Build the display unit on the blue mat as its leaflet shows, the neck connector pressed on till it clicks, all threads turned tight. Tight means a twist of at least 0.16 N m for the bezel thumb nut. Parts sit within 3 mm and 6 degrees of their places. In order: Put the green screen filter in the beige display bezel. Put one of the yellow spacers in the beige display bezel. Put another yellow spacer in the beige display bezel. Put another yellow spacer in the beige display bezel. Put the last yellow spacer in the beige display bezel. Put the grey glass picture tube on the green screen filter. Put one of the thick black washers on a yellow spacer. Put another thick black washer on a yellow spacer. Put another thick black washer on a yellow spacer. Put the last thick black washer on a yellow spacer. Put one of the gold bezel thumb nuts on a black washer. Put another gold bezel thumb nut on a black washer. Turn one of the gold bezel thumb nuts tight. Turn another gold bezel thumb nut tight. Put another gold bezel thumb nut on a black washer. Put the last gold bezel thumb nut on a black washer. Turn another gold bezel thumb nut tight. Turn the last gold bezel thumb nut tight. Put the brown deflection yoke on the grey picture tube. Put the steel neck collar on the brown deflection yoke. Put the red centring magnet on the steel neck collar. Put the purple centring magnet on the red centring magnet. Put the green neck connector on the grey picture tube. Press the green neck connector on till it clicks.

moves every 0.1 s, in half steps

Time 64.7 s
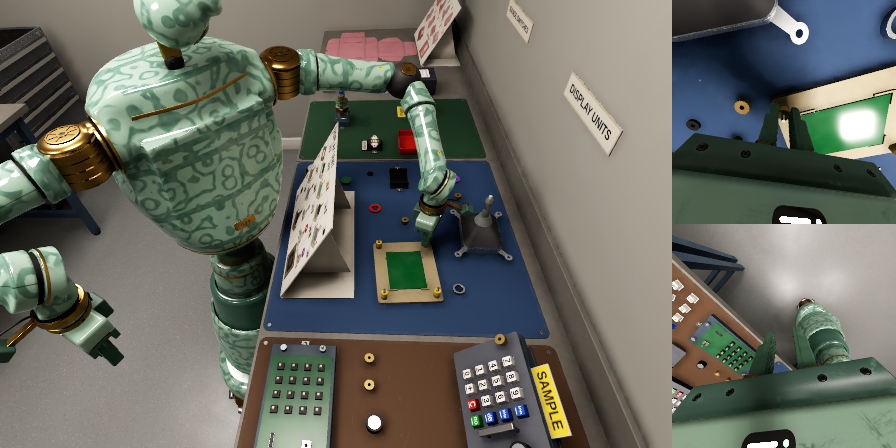C546 R396655326500600500414500551025e325605339 L554708429500600500451500413015e538618491

hold
hold
hold
L500492502
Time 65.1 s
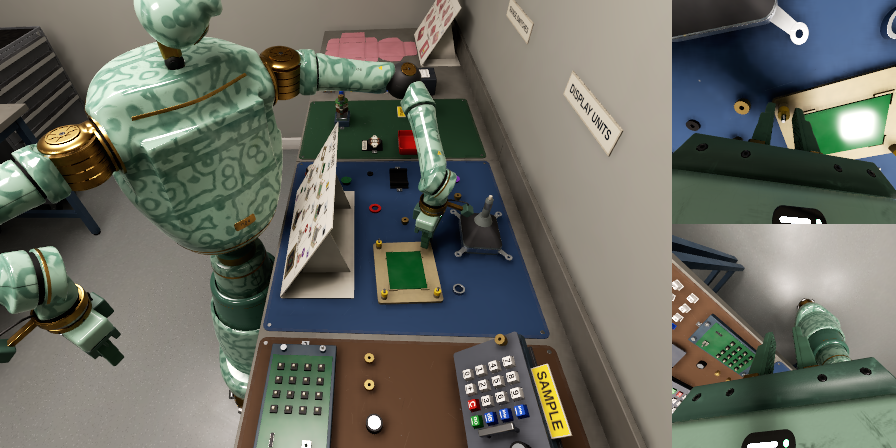C546 R396655326500600500414499551025e325605339 L554708429500600500451500413025e538618491

L500474502
L504454501
L510436502
L523426506500500500505
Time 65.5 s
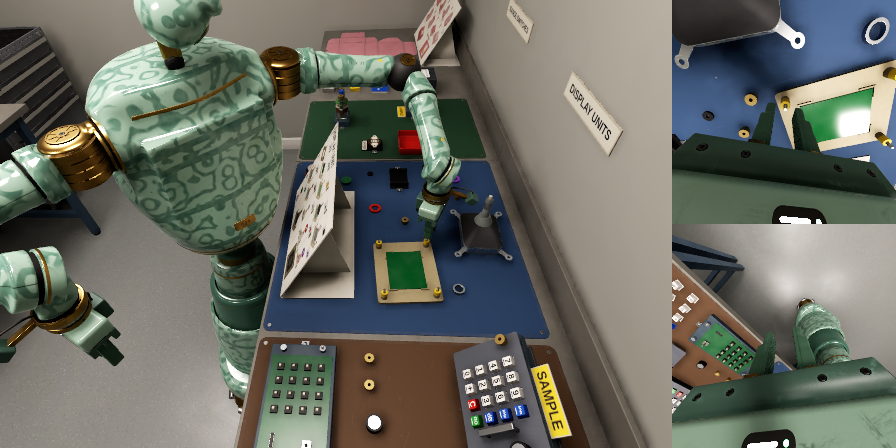C546 R396655326500600500414500551025e325605339 L556696429500600499451500413027e539614494

L543424509
L559428512500500500505
L566434516
L572442518500500500505
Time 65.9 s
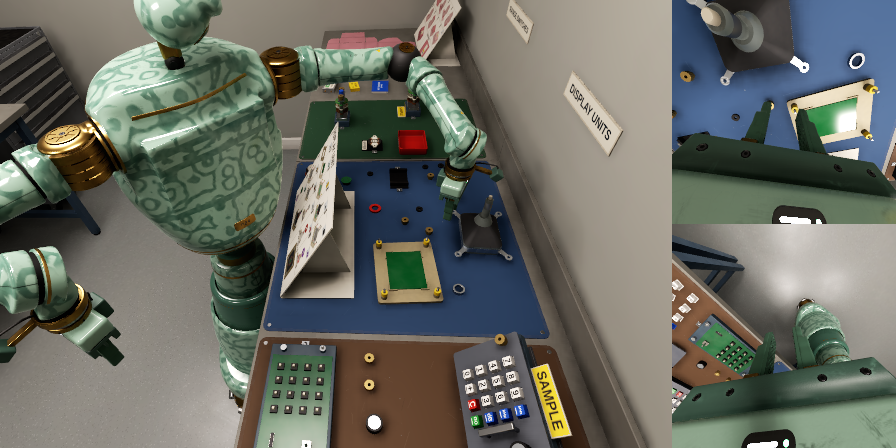C546 R396654326500600500414500551025e325605339 L569681432500600499451499413040e539609497

L576448519
L576450517
L572458516
L567464514
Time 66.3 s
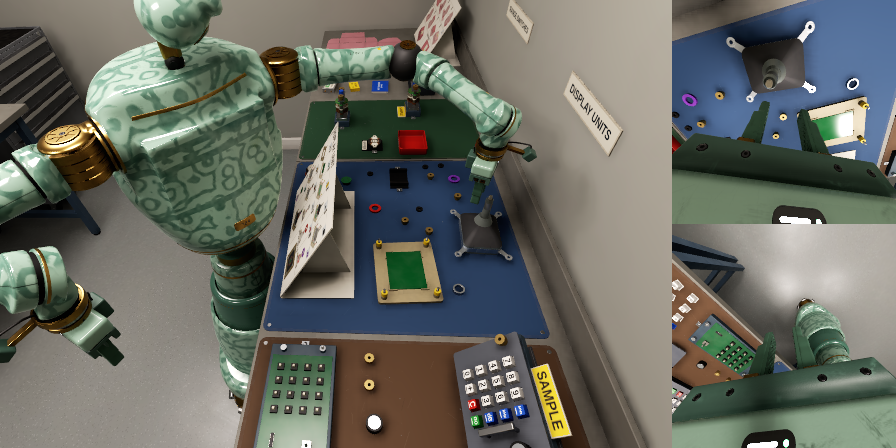C546 R396654326500600500414500551025e325605339 L585671435500600498451499413040e539607493

L556478514502500499500e501490469
L541492510
L523504506
L510510502
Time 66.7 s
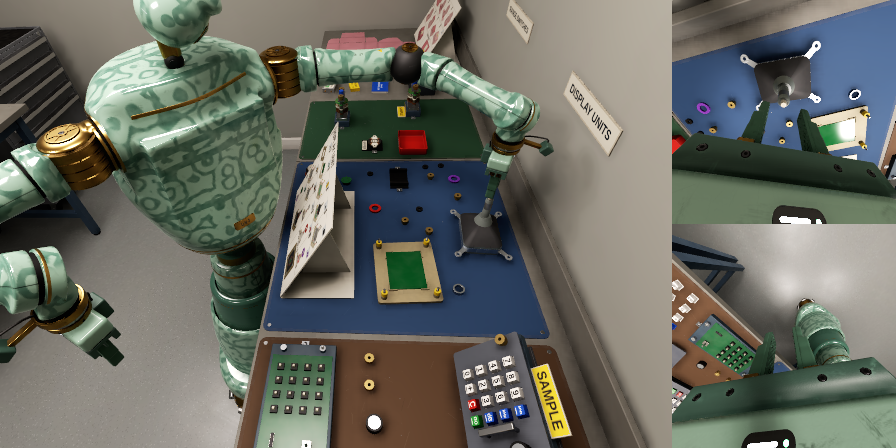C546 R396655325500600500414500551025e325605339 L593670437500600499450500413040e540606487

hold
hold
hold
hold
hold
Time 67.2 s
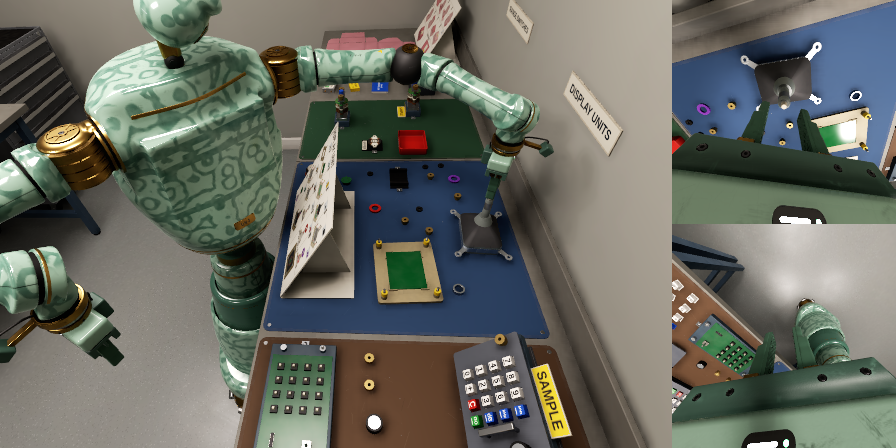C546 R396654326500600500414500551025e325605339 L593670437501600500451500413040e540606487

L500516500
L500534500
L500548500
L500556500
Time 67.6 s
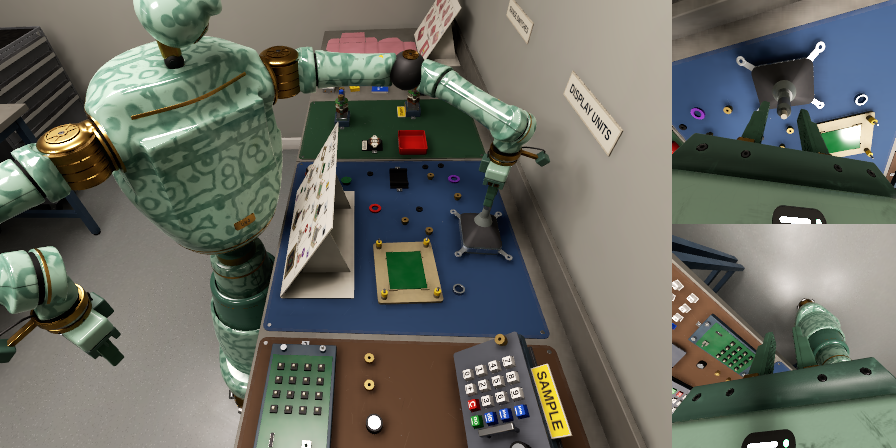C546 R396654326500600500414500551025e325605339 L593678437500600500450500413040e540609486

L500552500
L500540500
L500526500498500500500
L500516500
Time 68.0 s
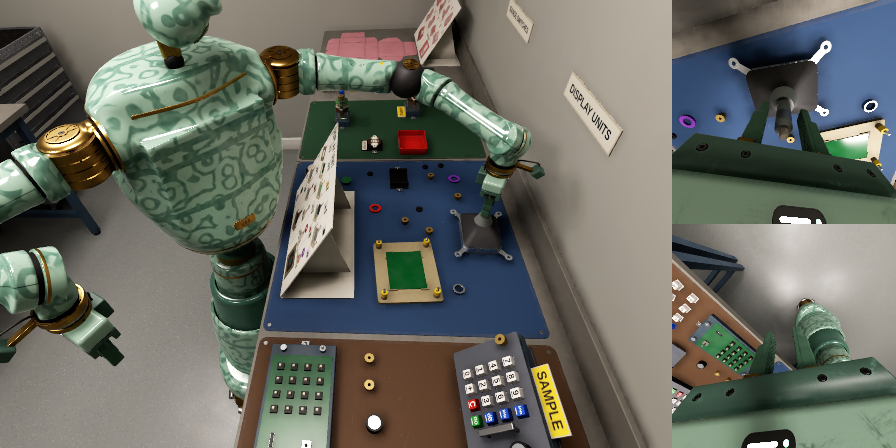C546 R396654325500600500414500551025e325605339 L593686437500600499451500413040e539614484

hold
hold
hold
L498500501500500500460
hold
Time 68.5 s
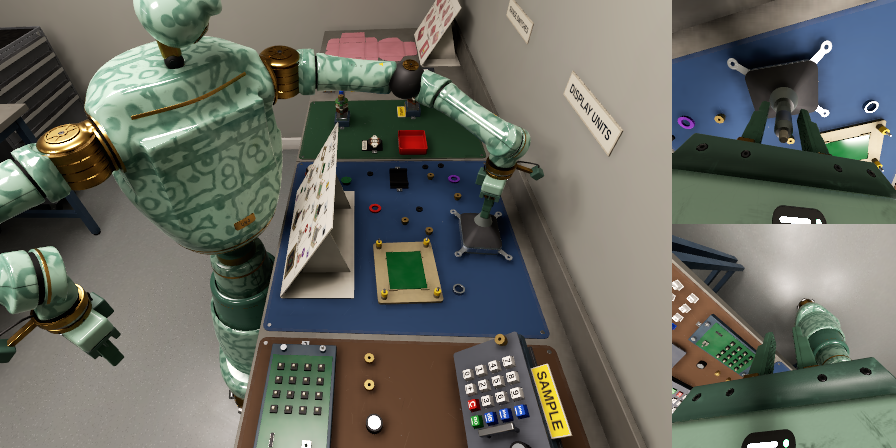C546 R396654326500600500414500551025e325605339 L593687437501600499450499413040e539614484

L500500500
hold
hold
hold
L498480500
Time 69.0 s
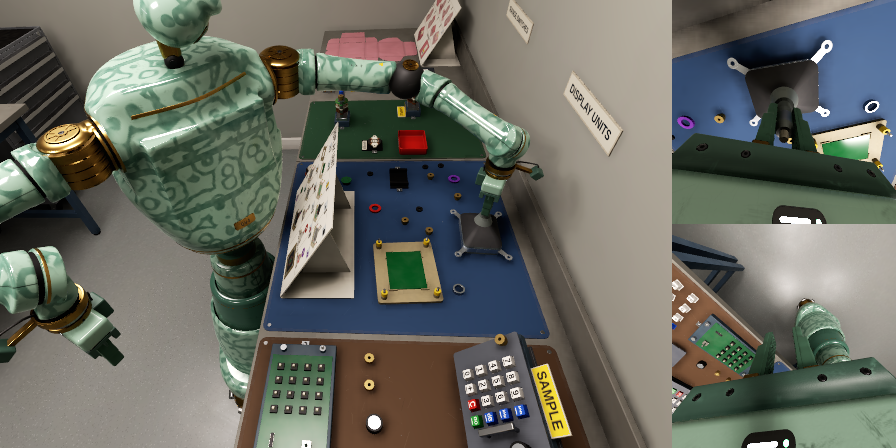C546 R396654326500600500414500551025e325605339 L593687437500600499450499413020e539614484

L493458496
L473440485500498500500
L451432474500496500500
L430440464498494500500e502464525
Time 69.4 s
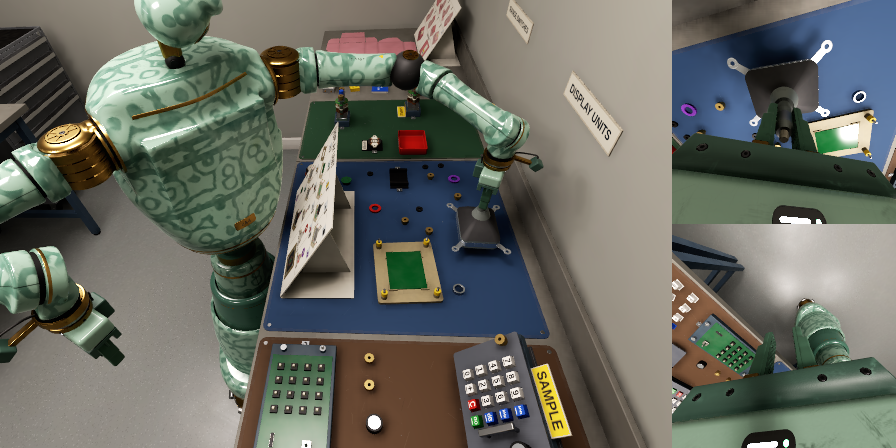C546 R396654326499600500414499551025e325605339 L587677434500600500452500412020e540609488

L420456458498494500500e499470522
L412470454498494500500e499478512
L412476454
L409478453500496502500
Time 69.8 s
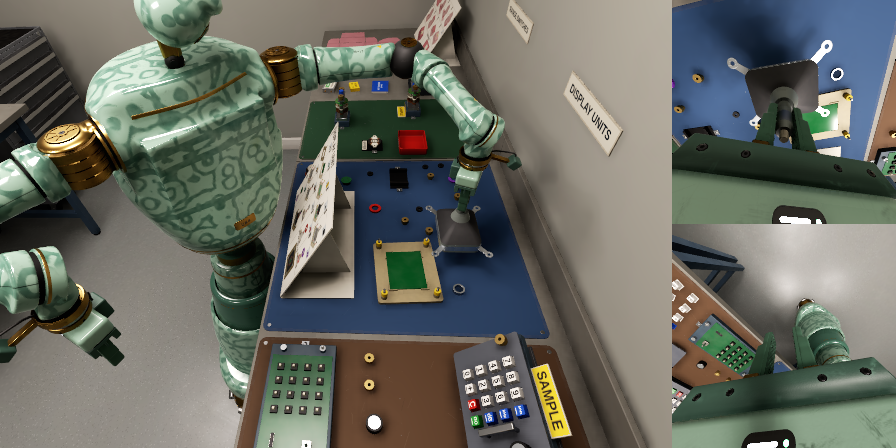C546 R396654326499600500414499551025e325605339 L569670425501600499455500410020e539604491

L409480453500494502500
L409486453500494500500
L411492453500494500500
L414504454
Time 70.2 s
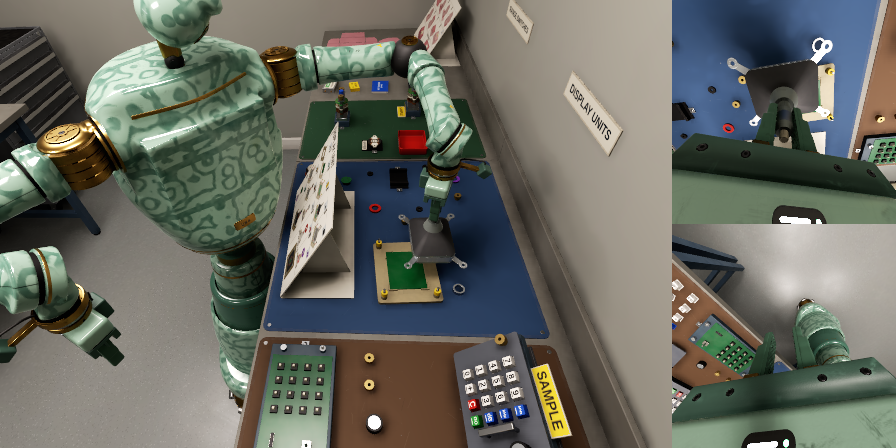C546 R396654326499600500414499551025e325605339 L550668414500600500460500408020e540602486

L423516461498496500500
L447530475
L470536487500498502500
L485530494
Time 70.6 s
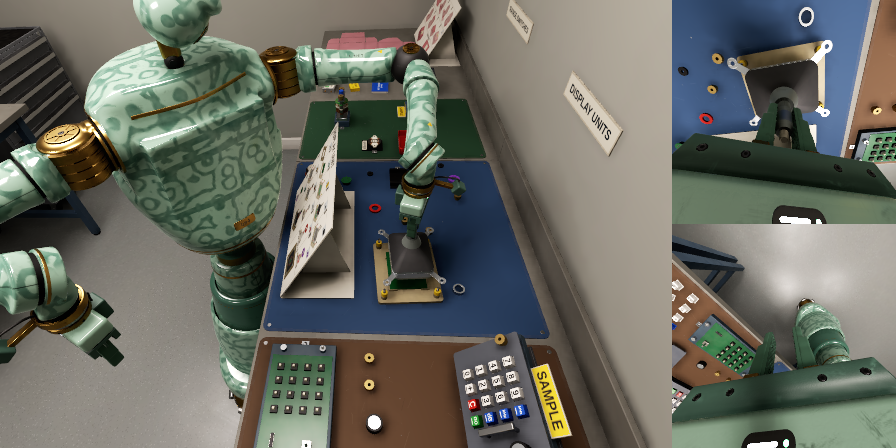C546 R396655325500600500414499551025e325605339 L538675408500600499462499408020e540604480

L496518499
L500506502
hold
hold
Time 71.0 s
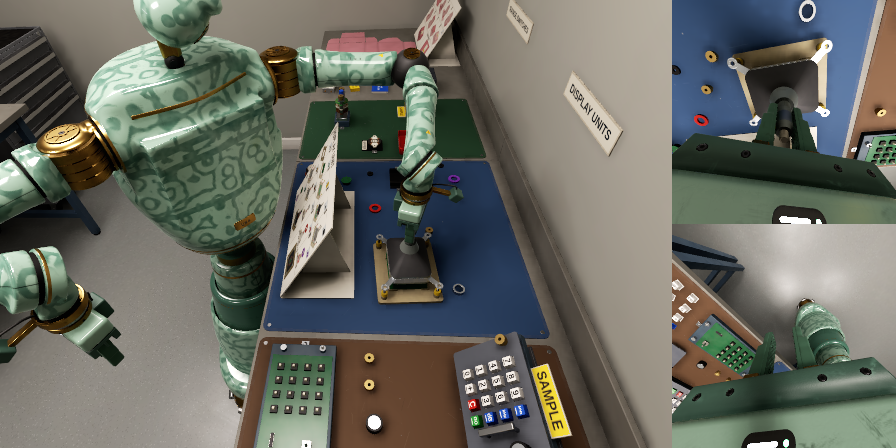C546 R396655325500600500414499551025e325605339 L537678408500600499462499408020e540605479

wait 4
L498494501
hold
L498494500
hold
hold
hold
L498498501
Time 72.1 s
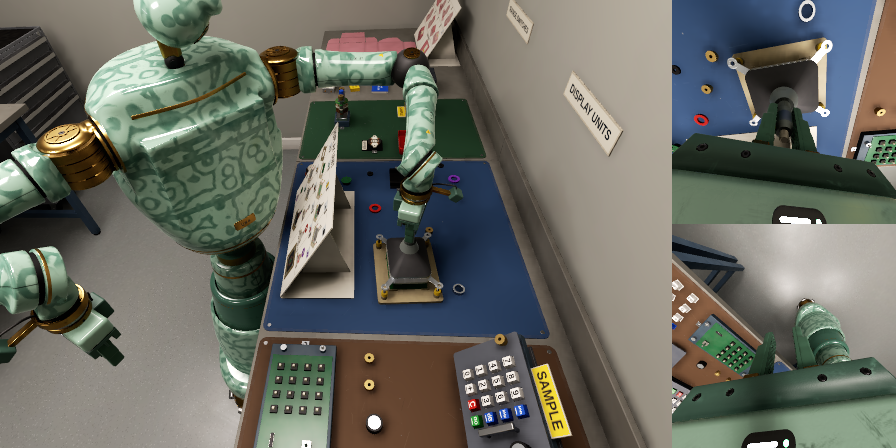C546 R396655325500600500414499551025e325605339 L537678408500600499462499408020e540605479

L498500501
L498502500
L500504500
L500506502
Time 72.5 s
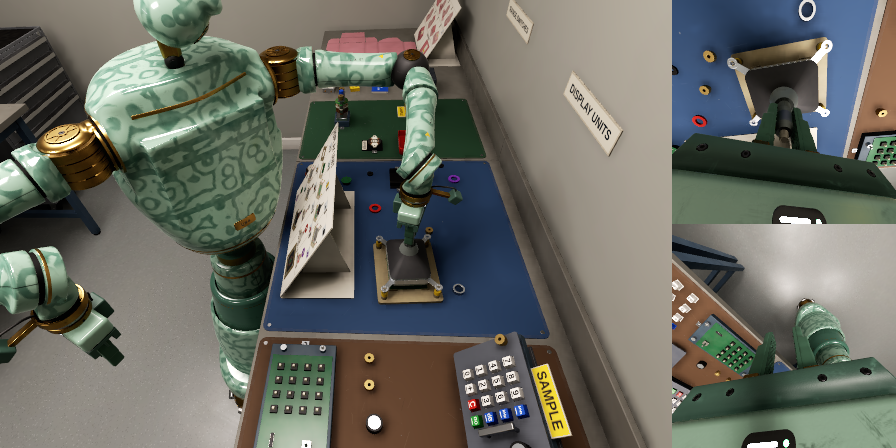C546 R396655325500600500414499551025e325605339 L537680408500600499462499408020e540606479

L500508502
L498508501
L498506500
L498504500
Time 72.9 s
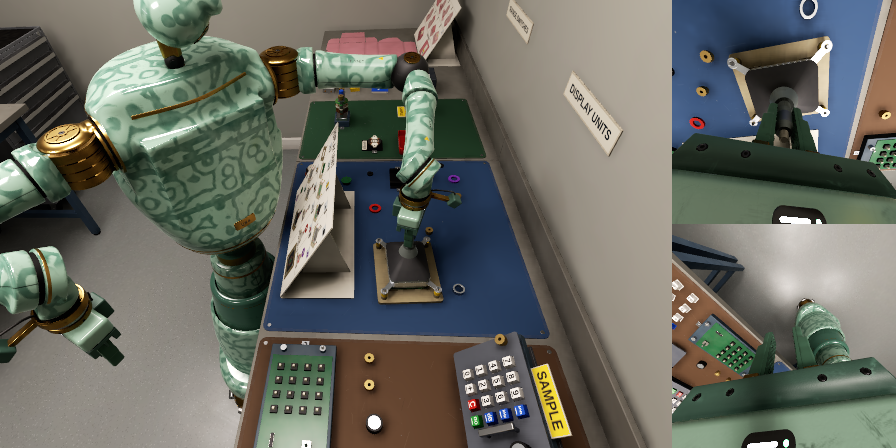C546 R396655325500600500414499551025e325605339 L537682408500600499462499408020e540607479

L500502502
L500498502
hold
hold
L498500500500500500510
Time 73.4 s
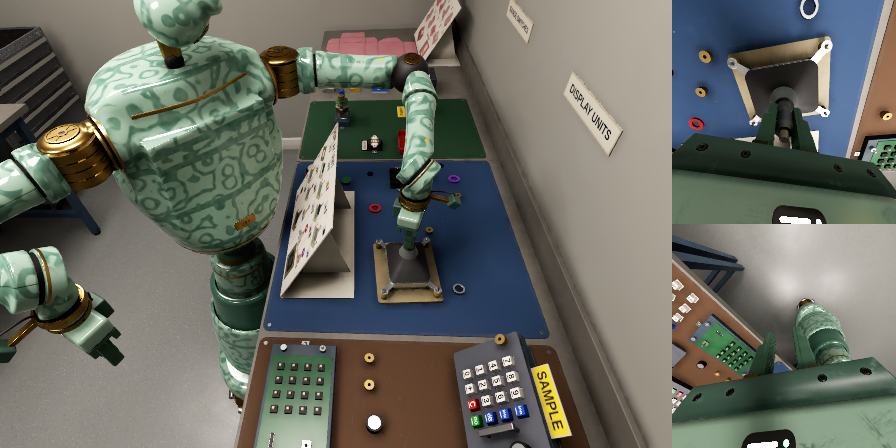C546 R396655325500600500414499551025e325605339 L537683408500600499462499408020e540608479

hold
hold
hold
L500494502
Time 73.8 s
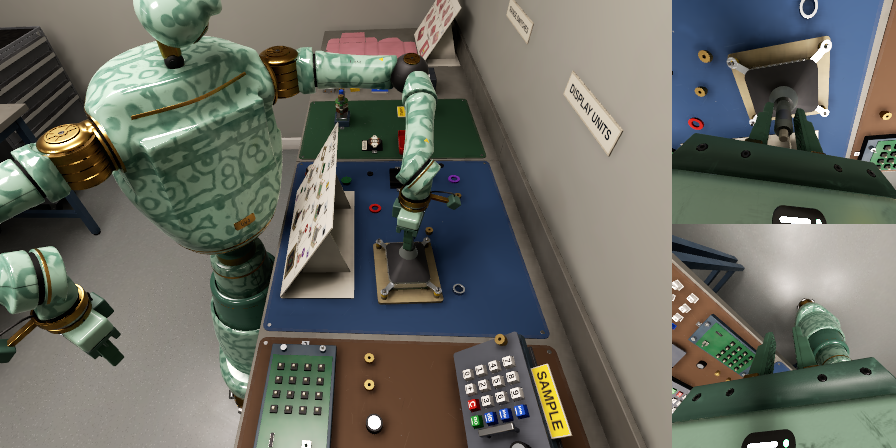C546 R396655326500600500414500551025e325605339 L537683408500600499462499408030e540608478

L500478502
L500458502
L500436500e501464506
L502426507e499454512
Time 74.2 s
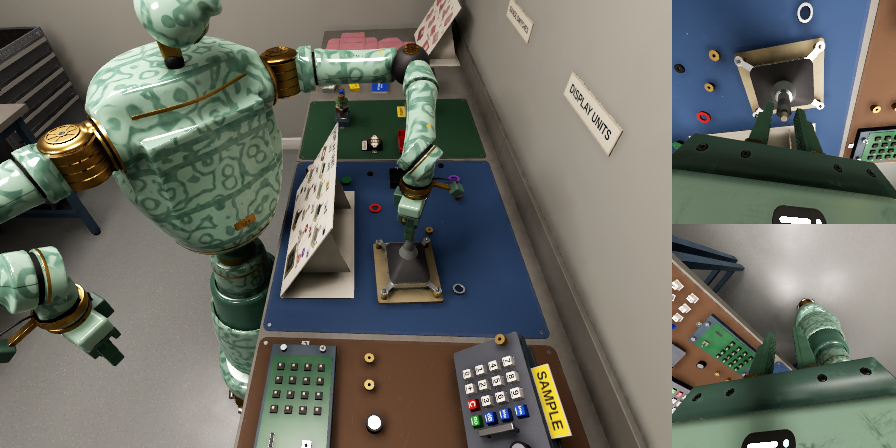C546 R396655326500600500414499551025e325605339 L537672408500600499462499408030e540603480

L510442533502496500500e499470539
L518468562502492500500e498490559
L522508578500492500500e496508577
L524536580500490500500
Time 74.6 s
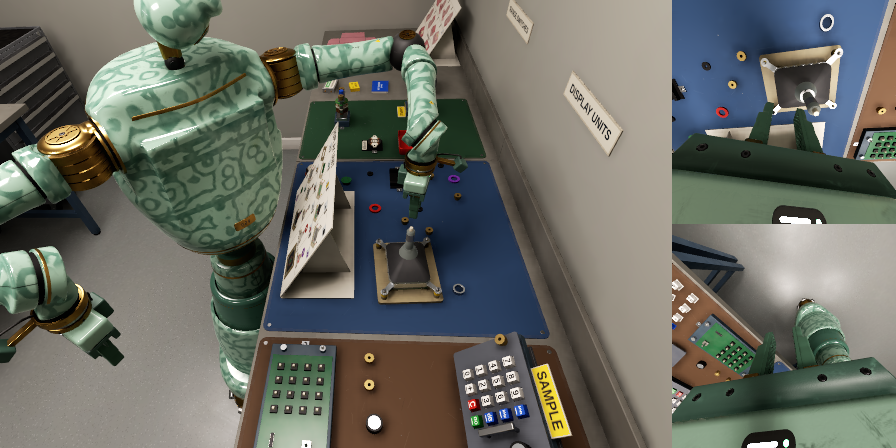C546 R396655326500600500414499551025e325605339 L541669422500600499467499406030e539600492

L522548578502490500500
L522552578500490500503
L522556578500490500500
L522556578500490500500
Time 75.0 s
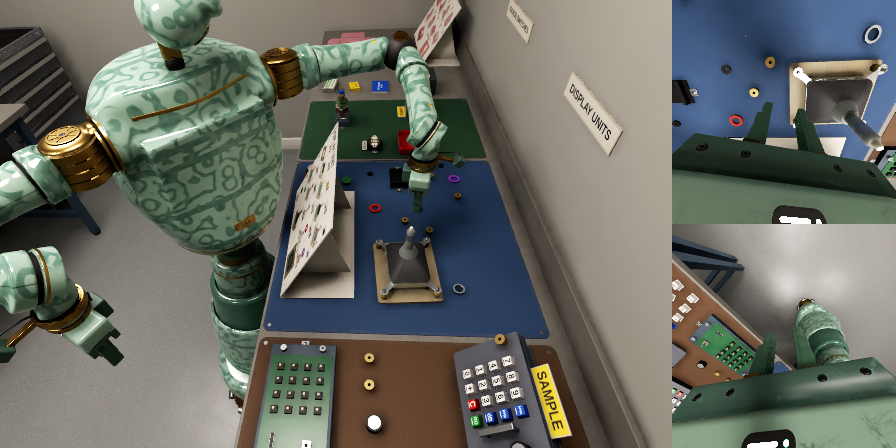C546 R396654326500600500414500551025e325605339 L546681438500600499474499403033e536606507

L523556576500490500500
L521556575500490500500
L521556575500492500500
L521556573500492500500
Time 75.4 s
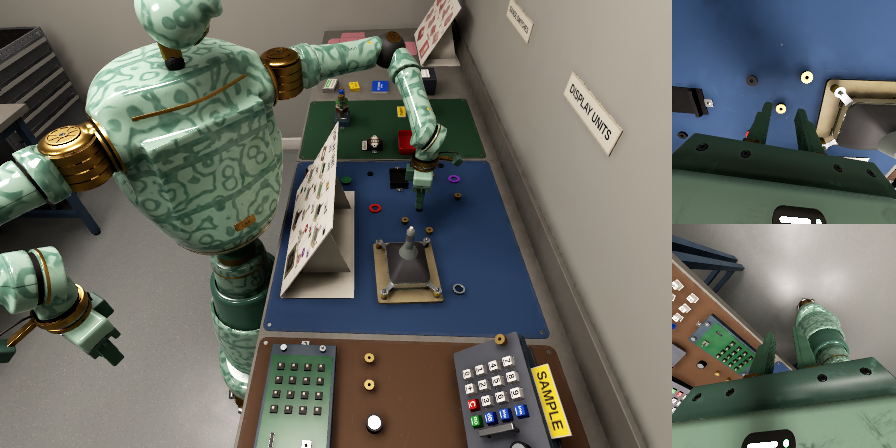C546 R396655326500600500414500551025e325605339 L551692453500600499481499402033e531609518

L521556567500490500500
L518556560500490500500
L513548547
L508540533500496500500
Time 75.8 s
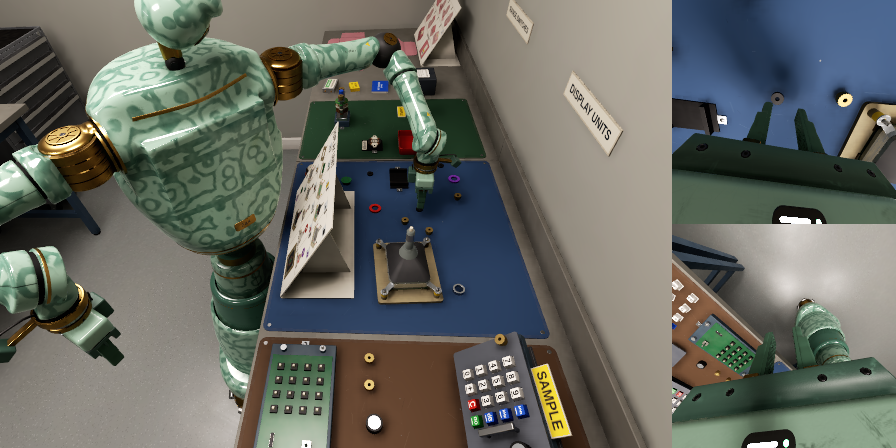C546 R396654326500600500414500551025e325605339 L555704466500600499487499401033e529611523

L503530519
L502518509
hold
hold
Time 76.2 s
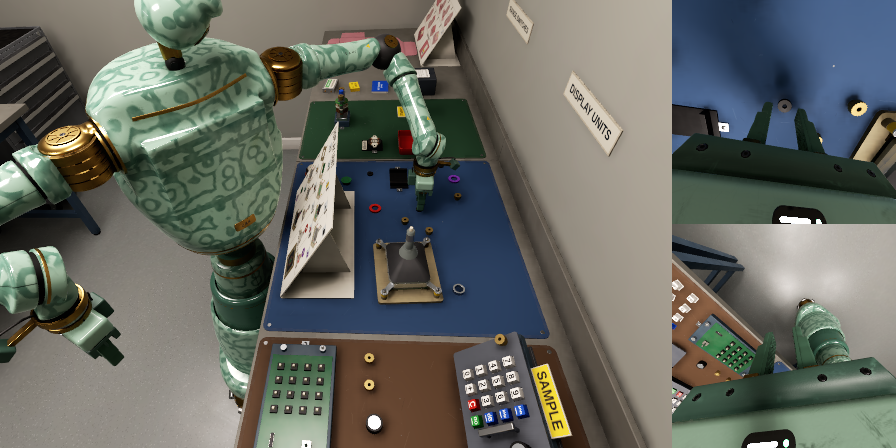C546 R396654326500600500414500551025e325605339 L556709469500600499488499401033e529612523

hold
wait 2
L500512498
L500524498500500498500e511500480
L500524500e508502483
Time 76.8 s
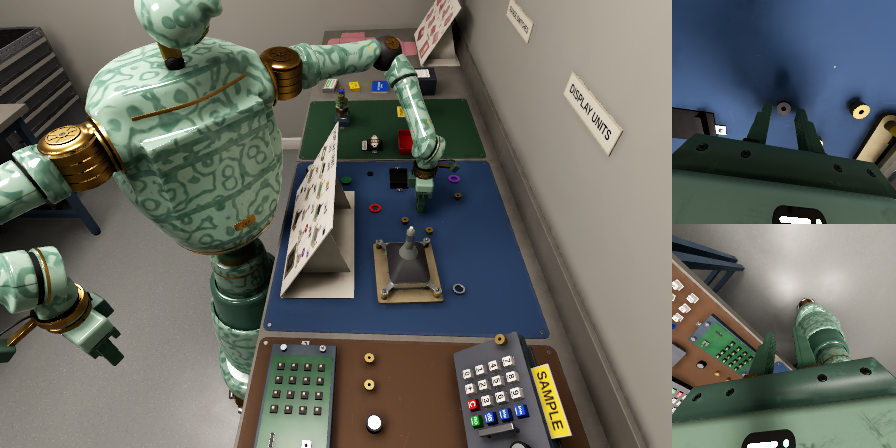C546 R396654326500600500414500551025e325605339 L556711469500600499488499401033e530612521

L500514500
L498508501
hold
hold
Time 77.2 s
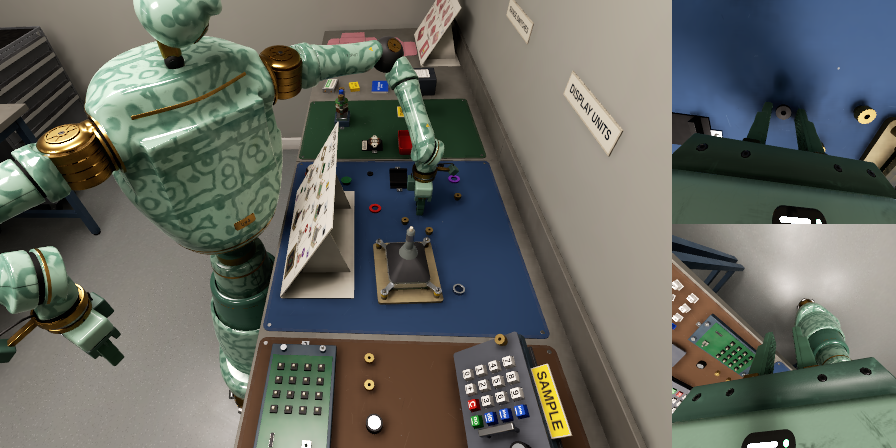C546 R396655326500600500414499551025e325605339 L556714468501600499488499401033e530613520

L500498500500500500483
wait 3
L500500502500500500495
hold
hold
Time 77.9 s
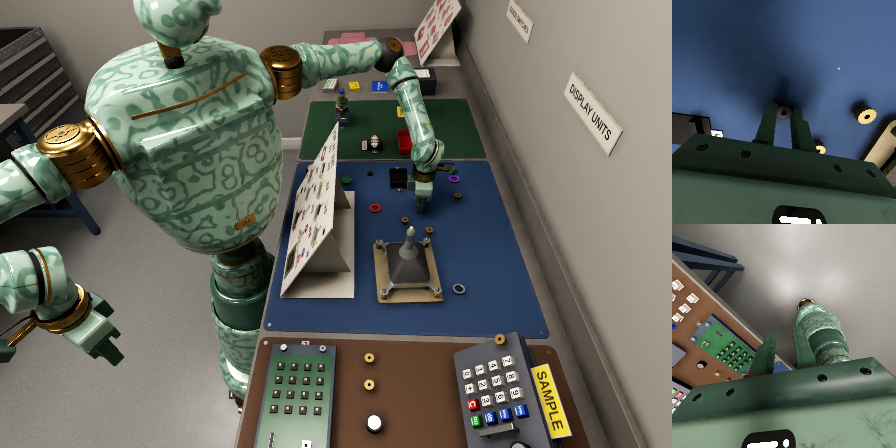C546 R396654326500600500414500551025e325605339 L556714469501600499488499401020e530613520

hold
L495480495
L490462489
L474452471500498500500
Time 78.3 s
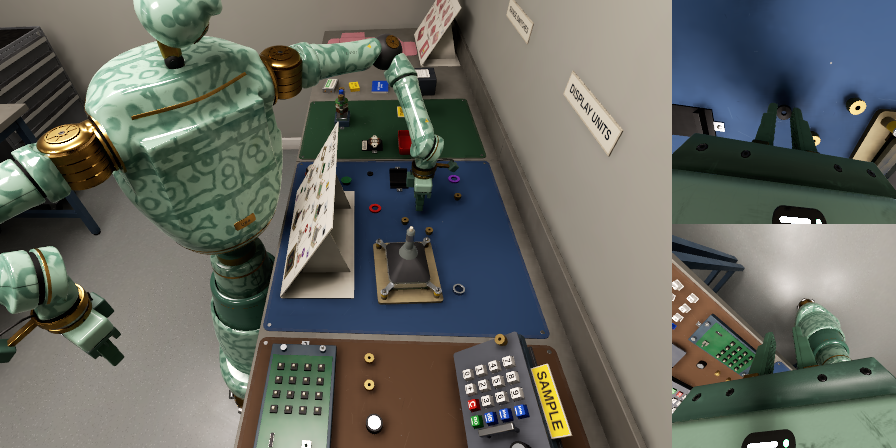C546 R396654326500600500414500551025e325605339 L554709467501600499488499401020e529612521

L458448453500496500500
L446452442502494500500
L440456434500492500500
L439460431500492502500
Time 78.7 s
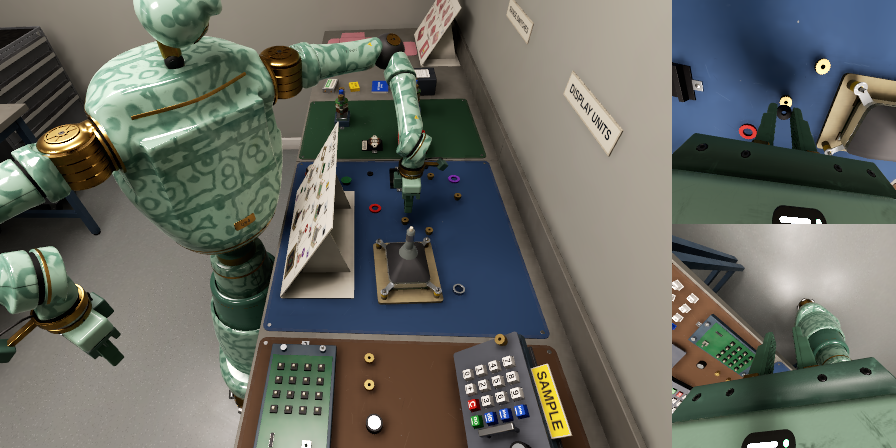C546 R396655325500600500414499551025e325605339 L542698454501600499493500400020e531610519

L441460428500494502500
L444462427500494500500e526488445
L449462424500494500500
L456460419500494502500
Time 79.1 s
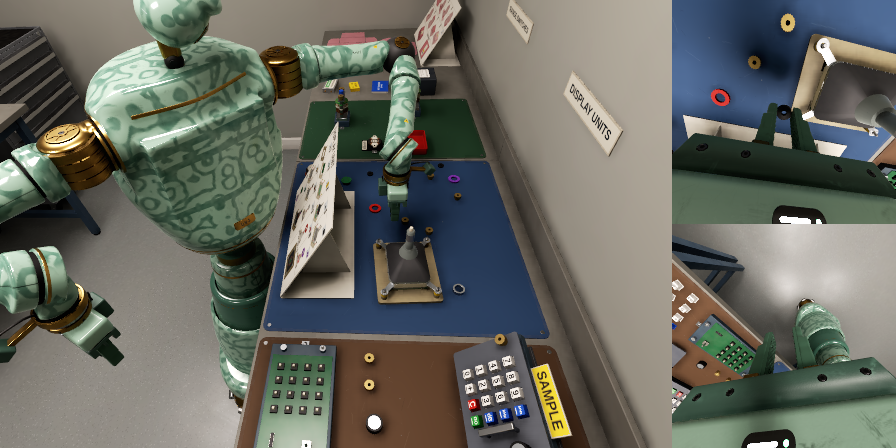C546 R396654326500600500414500551025e325605339 L532691439501600500497500400020e536609507

L460462418500494502500
L469462416500492500500
L474462411500492500500
L481462409498494500500
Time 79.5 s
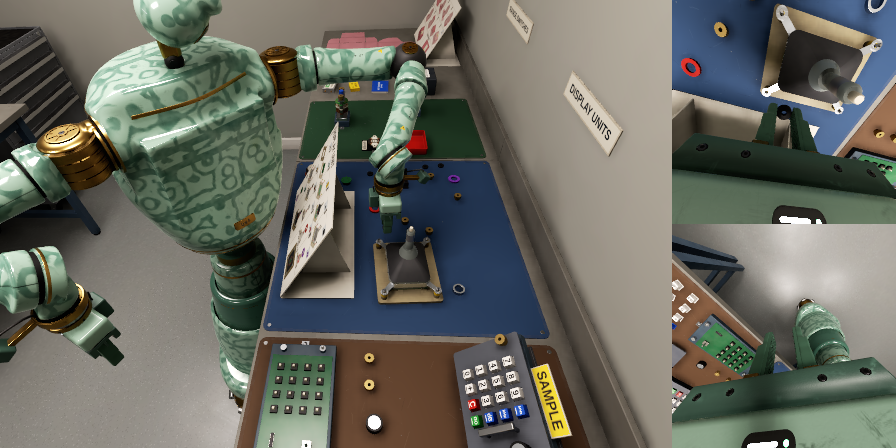C546 R396654326499600500414499551025e325605339 L523681418500600500503500400020e540605488

L487464408498494500500
L490472407500494502500
L490486405500494502500
L495516412498492500500
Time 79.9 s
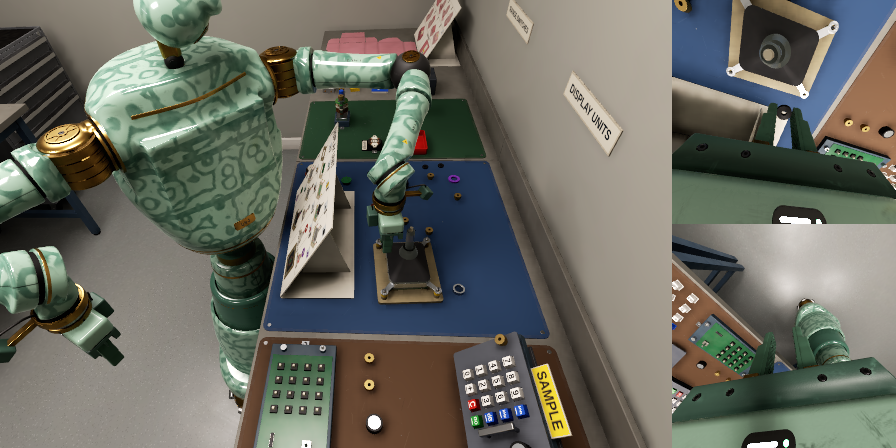C546 R396654325499600500414499551025e325605339 L521677397499600500508500400020e538602468

L496548425498492500500
L496572450498494500500
L498582475498496500500
L500576492498496500500
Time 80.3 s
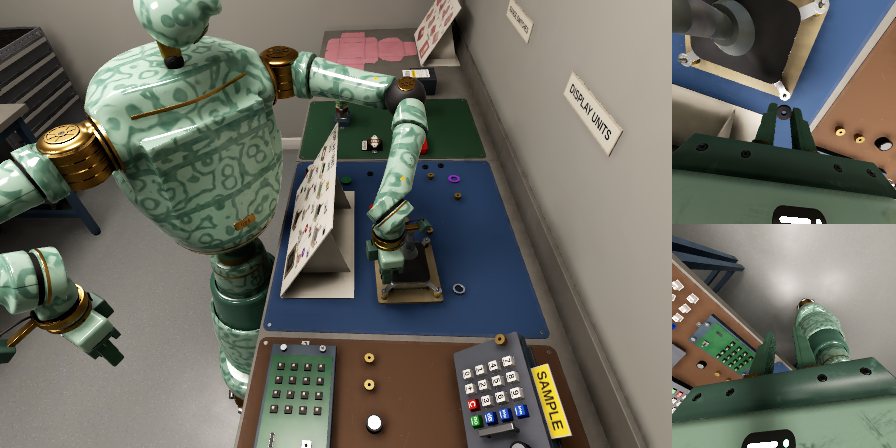C546 R396655325500600500414499551025e325605339 L520690387499600500513500401020e534611455

L500562500
L501542502
L501524502
L500512502
